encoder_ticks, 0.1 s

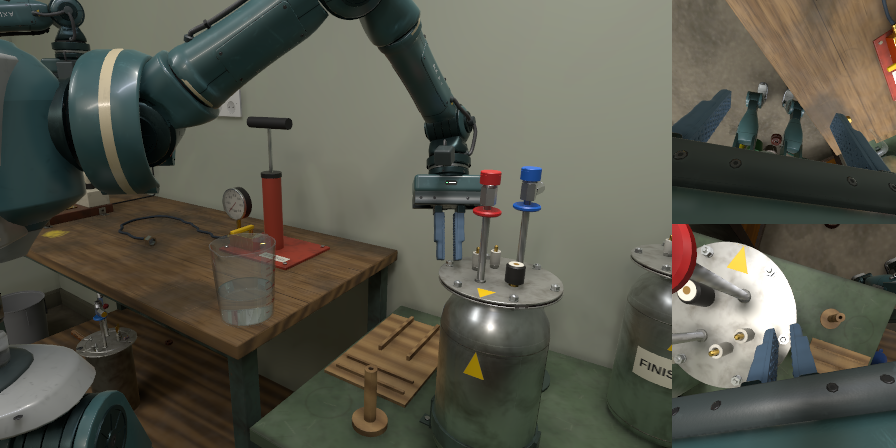R joints 12 128 -71 90 126 -69 -30, 71 -656 988, -42 8 -90, 20 98 -1, 15. L joints 118 12 -97 72 -63 98 -120, 485 27 1175, 0 0 -100, 0 -100 0, 110. Torso joints 414. Base. Camera -554 -408 1231, 95 -11 -29, -11 -99 0
2185,3505,1238,3077,3483,1260,1707,15,3396,2186,945,2870,1328,3161,685,110,414,0,0,2048

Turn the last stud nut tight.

2192,3496,1219,3062,3485,1256,1689,14,3395,2185,945,2868,1328,3161,684,110,414,0,0,2047
